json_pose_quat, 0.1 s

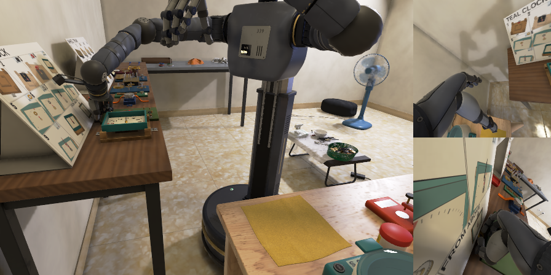R 614 -317 856, 4 -4 -100, -49 -87 2, 4, tips 18 32 107, 18 59 108, 7 43 69, -10 40 61, -21 40 55. L 590 156 1153, 0 0 -100, -100 0 0, 96, tips 15 12 123, 21 -106 124, 4 -106 125, -13 -107 122, -28 -104 102. Base. Camera 947 544 1166, -67 -63 -40, -69 72 2
{"right": {"position": [0.614, -0.317, 0.856], "rotation": [0.014, 0.967, -0.252, 0.023], "gripper": 0.004, "thumb": [0.018, 0.032, 0.107], "index": [0.018, 0.059, 0.108], "middle": [0.007, 0.043, 0.069], "ring": [-0.010, 0.040, 0.061], "little": [-0.021, 0.040, 0.055]}, "left": {"position": [0.590, 0.156, 1.153], "rotation": [0.000, 0.707, -0.707, 0.000], "gripper": 0.096, "thumb": [0.015, 0.012, 0.123], "index": [0.021, -0.106, 0.124], "middle": [0.004, -0.106, 0.125], "ring": [-0.013, -0.107, 0.122], "little": [-0.028, -0.104, 0.102]}, "base": [0.000, 0.000, 0.000]}

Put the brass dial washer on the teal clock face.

{"right": {"position": [0.614, -0.317, 0.857], "rotation": [0.014, 0.967, -0.252, 0.022], "gripper": 0.000, "thumb": [0.018, 0.035, 0.105], "index": [0.019, 0.053, 0.106], "middle": [0.006, 0.043, 0.067], "ring": [-0.010, 0.040, 0.059]}, "left": {"position": [0.591, 0.156, 1.153]}}
